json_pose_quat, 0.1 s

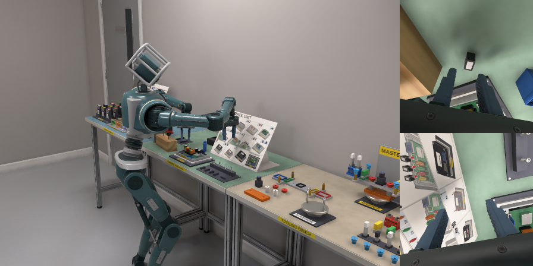R 498 -141 153, 0 0 -100, -95 -31 0, 60. L 319 165 66, -11 -24 -96, 91 -41 0, 32. Base. Camera -421 -2356 880, 30 91 -28, 95 -32 0
{"right": {"position": [0.498, -0.141, 0.153], "rotation": [0.002, -0.809, 0.587, 0.000], "gripper": 0.060}, "left": {"position": [0.319, 0.165, 0.066], "rotation": [0.071, 0.833, 0.537, -0.112], "gripper": 0.032}, "base": [0.000, 0.000, 0.000]}

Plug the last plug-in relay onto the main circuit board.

{"left": {"position": [0.321, 0.164, 0.053], "rotation": [0.071, 0.833, 0.536, -0.111]}}
